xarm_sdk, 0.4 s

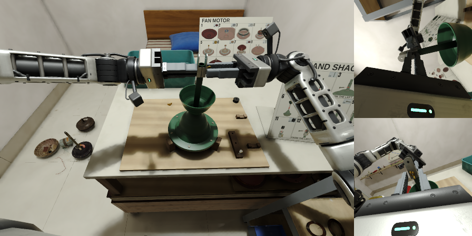R 461 -22 314, -17 99 -2, 97 17 -17, 28. L 454 23 314, 17 -99 1, 47 7 -88, 9. Base. Head 8 49. Camera 117 11 513, 65 10 -75, 15 -99 0
right.set_servo_cartesian([461.4, -22.4, 313.7, -95.9, -79.9, 15.6])
right.set_gripper_position(214)
left.set_servo_cartesian([453.5, 22.9, 314.0, -89.6, 28.5, -170.1])
left.set_gripper_position(70)
base.move(0.0, 0.0, 0.0)
head.move(8.4, 48.8)

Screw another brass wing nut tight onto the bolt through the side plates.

right.set_servo_cartesian([461.7, -22.3, 313.7, -95.8, -80.0, 15.5])
right.set_gripper_position(29)
left.set_servo_cartesian([453.3, 22.8, 314.0, -89.5, 28.7, -170.1])
left.set_gripper_position(0)
base.move(0.0, -0.1, 0.0)
head.move(8.2, 48.7)
